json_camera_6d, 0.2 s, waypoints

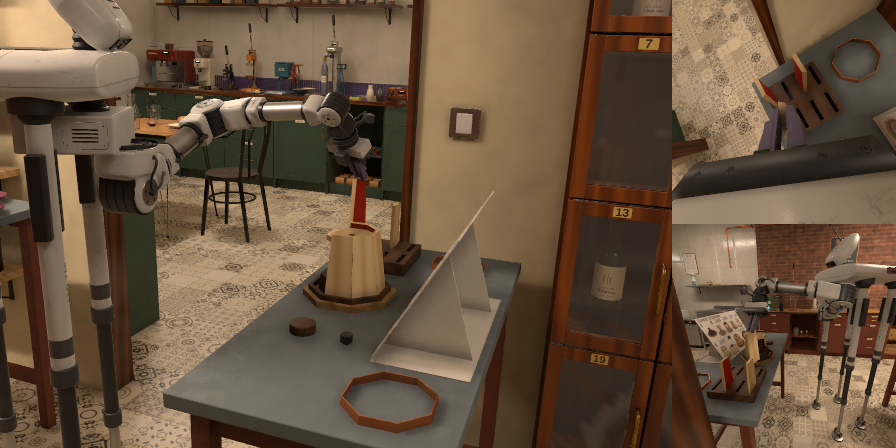R 66 -128 1692, 32 66 68, 78 23 -59, 9. Base. Camera 587, 3 -96 -27
{"arm": {"position": [0.066, -0.128, 1.692], "rotation": [0.546, -0.715, 0.437, 0.776, 0.234, -0.586], "gripper": 0.009}, "base": [0.000, 0.000, 0.000]}

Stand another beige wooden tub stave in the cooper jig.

{"arm": {"position": [0.037, -0.110, 1.653], "rotation": [0.640, -0.679, 0.360, 0.679, 0.281, -0.678], "gripper": 0.000}, "base": [0.000, 0.000, 0.000]}
